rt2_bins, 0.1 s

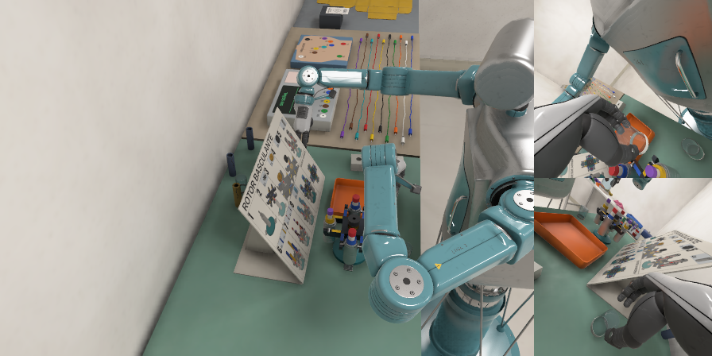R 595 -227 79, 0 3 -100, 5 100 3, 50, tips 15 14 124, 24 80 125, 6 80 125. L 317 75 208, 0 -4 -100, 24 97 -4, 30, tips 15 -23 124, 24 -68 125, 6 -68 125. Base. Camera 376 916 1020, 22 -70 -68, -97 -25 -6

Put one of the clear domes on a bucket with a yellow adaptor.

0 128 128 128 128 128 128 121 128 128 128 128 128 128 128 128 128 132 135 128 128 129 129 215 128 128 128 128 128 128 128 128 128 128 128 128
